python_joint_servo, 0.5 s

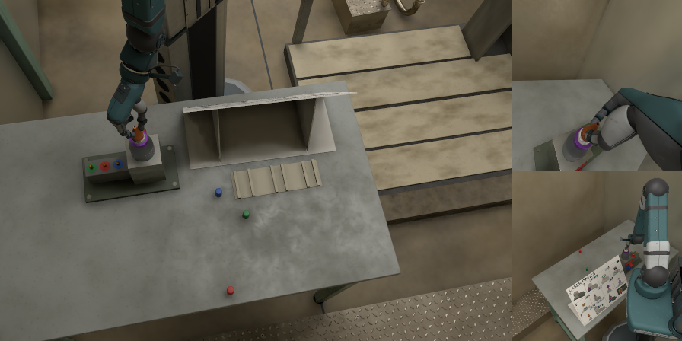R joints 78 38 134 -31 20, 177 -434 253, 21 -2 -98, -7 -100 0, 4, tips 15 32 124, 16 58 125, 6 45 63. Torso joints 921. Base. Camera 647 -678 1296, -18 32 -93, 75 65 8
arm.servo_j([1.365, 0.662, 2.345, -0.543, 0.343])
arm.gripper.move(0.004)
arm.move_thumb(0.015, 0.032, 0.124)
arm.move_index(0.016, 0.058, 0.125)
arm.move_middle(0.006, 0.045, 0.063)
torso.move(0.921)
base.move(0.000, 0.000, 0.000)

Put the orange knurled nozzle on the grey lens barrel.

arm.gripper.move(0.025)
arm.move_thumb(0.015, 0.019, 0.124)
arm.move_index(0.016, 0.074, 0.125)
arm.move_middle(0.006, 0.043, 0.070)
